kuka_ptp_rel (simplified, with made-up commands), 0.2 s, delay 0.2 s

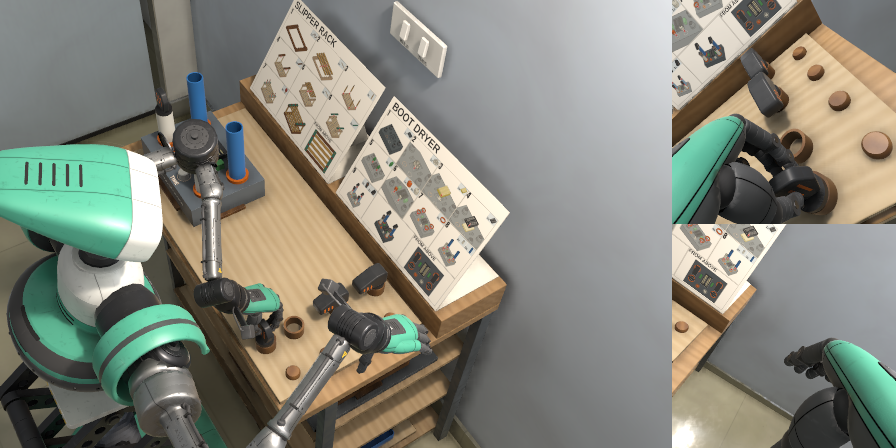R joints 57 105 -21 115 99 -74 20, 431 -412 1104, 0 0 -100, 100 0 0, 96, tips 15 -12 123, 21 106 124, 4 106 125, -13 107 122, -28 104 102. L joints 107 1 -106 119 56 -92 122, 341 -110 854, 0 0 -100, -100 -1 0, 15, tips 15 -28 124, 24 -58 126, 6 -58 126, -10 -40 66, -21 -39 59. Torso joints 202. Base. Camera -104 -943 2378, 38 51 -77, 84 -54 5

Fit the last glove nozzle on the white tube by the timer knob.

L: PTP_REL {A1 0.81, A2 0.53, A3 1.89, A4 0.45, A5 1.48, A6 -1.00, A7 -0.93}
L: GRIP(0.0)
L: SET_thumb({thumb_x 1.7, thumb_y -15.8, thumb_z -7.0})
L: SET_index({index_x -0.9, index_y 7.6, index_z -2.9})
L: SET_middle({middle_x 0.0, middle_y 7.3, middle_z -4.0})
L: SET_ring({ring_x 0.1, ring_y 0.1, ring_z -2.7})
L: SET_little({little_x 0.0, little_y 0.0, little_z -1.5})
